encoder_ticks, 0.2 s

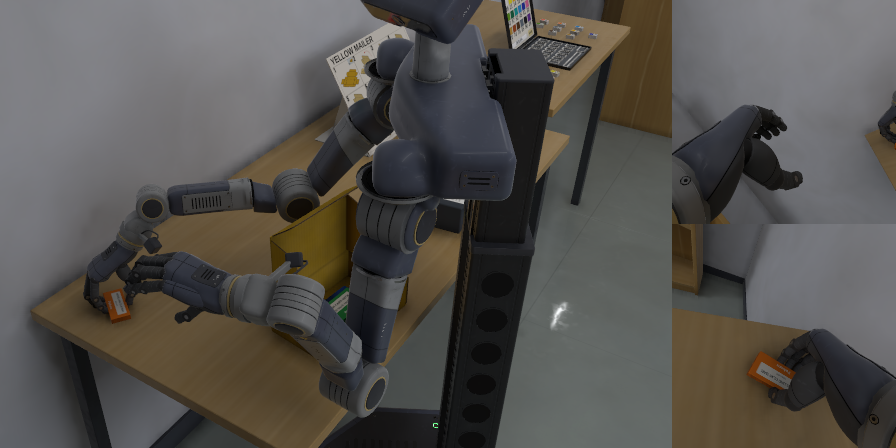R joints -11 47 -10 45 20 -55 -14, 657 0 15, -2 7 -100, 87 49 2, 36, tips 15 17 124, 21 67 125, 4 68 125, -12 67 122, -28 90 109. L joints 56 24 0 124 73 -89 -31, 428 332 327, 67 -22 -71, -67 22 -71, 68, tips 15 -5 124, 21 -88 125, 4 -88 125, -13 -88 122, -28 -91 109. Torso joints 570. Base. Camera 122 1163 1040, 5 -82 -57, -100 -6 1
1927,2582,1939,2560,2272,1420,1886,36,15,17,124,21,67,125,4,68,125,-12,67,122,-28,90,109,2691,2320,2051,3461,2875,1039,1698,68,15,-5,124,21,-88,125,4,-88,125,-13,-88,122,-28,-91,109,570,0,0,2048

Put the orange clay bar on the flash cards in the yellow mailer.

1929,2582,1939,2577,2270,1405,1890,21,15,30,122,21,60,124,5,65,124,-12,66,121,-28,90,109,2691,2320,2051,3461,2875,1039,1698,68,15,-5,124,21,-88,125,4,-88,125,-13,-88,122,-27,-91,109,570,0,0,2048
